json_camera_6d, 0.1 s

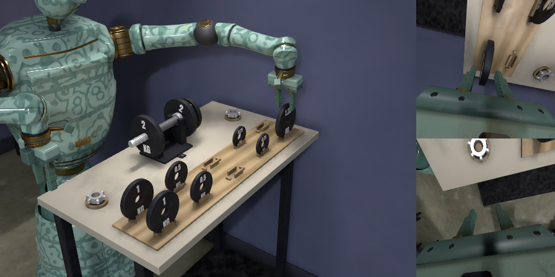R -423 114 1228, 1 88 48, 79 28 -54, 44. L 271 -116 1643, 10 82 57, -79 -28 54, 41. Base. Camera 809, -2 -88 -48
{"right": {"position": [-0.423, 0.114, 1.228], "rotation": [0.607, -0.387, 0.694, 0.794, 0.281, -0.539], "gripper": 0.044}, "left": {"position": [0.271, -0.116, 1.643], "rotation": [-0.603, 0.504, -0.618, -0.791, -0.278, 0.545], "gripper": 0.041}, "base": [0.000, 0.000, 0.000]}

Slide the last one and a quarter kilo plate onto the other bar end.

{"right": {"position": [-0.423, 0.114, 1.227], "rotation": [0.607, -0.387, 0.694, 0.794, 0.281, -0.539], "gripper": 0.044}, "left": {"position": [0.274, -0.096, 1.658], "rotation": [-0.603, 0.504, -0.619, -0.791, -0.276, 0.545], "gripper": 0.041}, "base": [0.000, 0.000, 0.000]}
